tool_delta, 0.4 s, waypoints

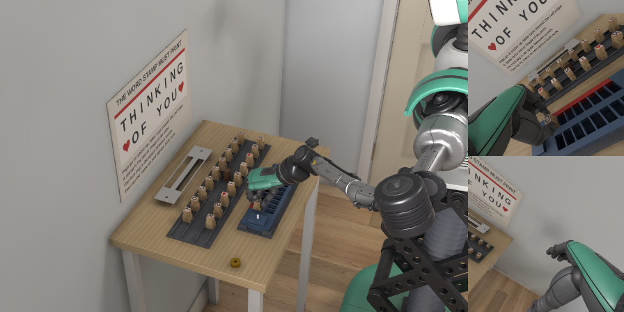R 243 661 1635, 0 100 0, -93 0 38, 96, tips 15 -12 123, 21 106 124, 4 106 125, -13 107 122, -28 104 102. L 62 1052 1201, -12 99 5, 92 13 -37, 5, tips 15 -33 124, 15 -61 125, 7 -45 63, -10 -43 56, -22 -42 51. Base. Camera 1939, 0 60 80, 100 0 0

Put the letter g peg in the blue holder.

R500500500 L500499486500500500502t500501500i500499500m500500500r500500501l501500501 B500500500
